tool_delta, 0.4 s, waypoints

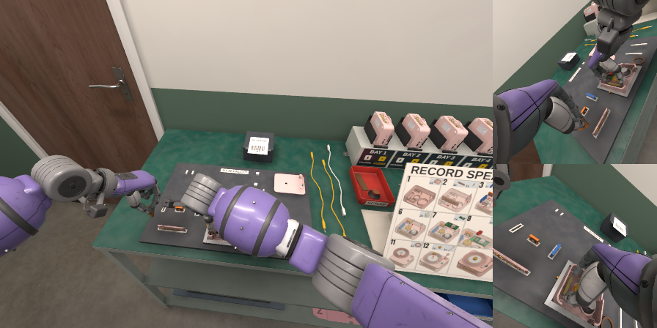R -94 562 332, -2 98 -19, 11 19 98, 25, tips 15 19 124, 15 75 126, 7 43 74, -10 40 66. L -257 484 330, -1 100 0, -58 -1 -81, 0, tips 21 -35 125, 21 -48 121, 6 -44 74, -10 -40 66. Base. Head 5 45. Camera 623, 0 70 71, 100 0 0

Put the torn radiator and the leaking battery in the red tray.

R501501513499500501501t500499500i500499500m500500500r500500500 L500500500500500500500t501496499i500503498m500500500r500500500 B500500500
